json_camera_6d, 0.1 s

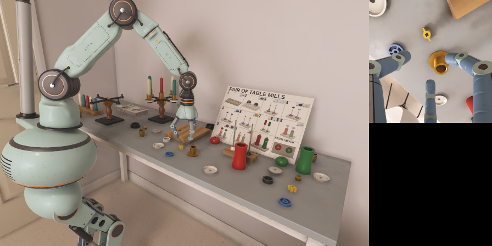R 8 60 1013, -3 94 33, 99 7 -12, 58, tips 0 -42 147, 30 17 147, -30 17 147. Base. Camera 475, 3 -94 -33
{"arm": {"position": [0.008, 0.060, 1.013], "rotation": [0.139, -0.327, 0.935, 0.990, 0.074, -0.121], "gripper": 0.058, "thumb": [0.000, -0.042, 0.147], "index": [0.030, 0.017, 0.147], "middle": [-0.030, 0.017, 0.147]}, "base": [0.000, 0.000, 0.000]}

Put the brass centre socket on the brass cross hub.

{"arm": {"position": [0.028, 0.071, 1.002], "rotation": [0.122, -0.330, 0.936, 0.992, 0.060, -0.108], "gripper": 0.045, "thumb": [0.000, -0.033, 0.145], "index": [0.022, 0.012, 0.144], "middle": [-0.022, 0.012, 0.144]}, "base": [0.000, 0.000, 0.000]}
